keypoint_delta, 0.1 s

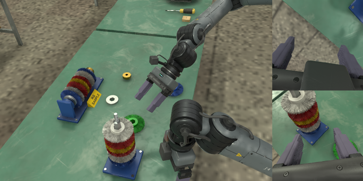R -10 650 650, -66 61 -44, -55 0 83, 64. L 61 661 391, -12 99 -3, -23 0 97, 94. Base. Camera 850, -4 67 74, 100 6 0

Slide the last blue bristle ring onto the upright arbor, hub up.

R524522542493500504498500508 L500500500500500500500500500
